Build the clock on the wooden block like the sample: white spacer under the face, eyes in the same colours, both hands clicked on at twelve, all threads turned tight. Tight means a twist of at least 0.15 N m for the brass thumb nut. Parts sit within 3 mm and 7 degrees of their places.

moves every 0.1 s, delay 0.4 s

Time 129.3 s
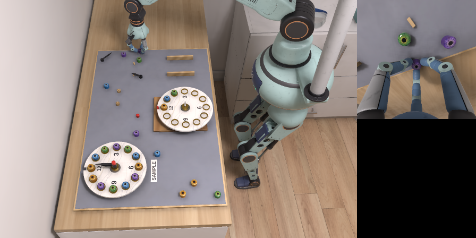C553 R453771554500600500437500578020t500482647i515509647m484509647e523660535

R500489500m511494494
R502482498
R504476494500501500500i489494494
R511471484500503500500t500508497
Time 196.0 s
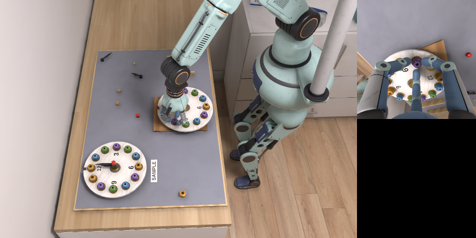C553 R495758446500600500437500578029t500476646i519511646m481511646e547634482

R505499450
R505500450
R506500449
R506500449
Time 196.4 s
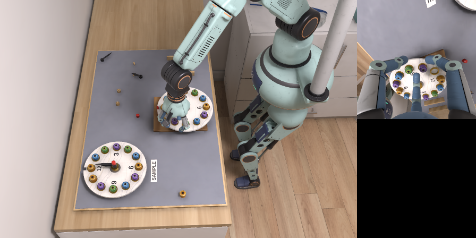C553 R496752434500600500437500578044t500471646i526515646m474515646e549635477

R505500450
R505502450
R505504451
R505509453
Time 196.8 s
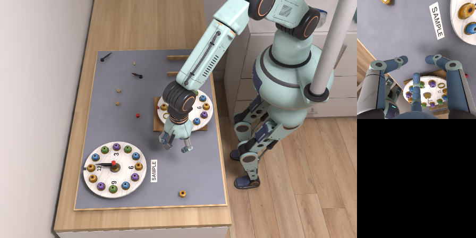C553 R499752412500600500437499578044t500471646i526515646m474515646e550643465

R504513460
R503515473
R501514487499500500500
R500509495
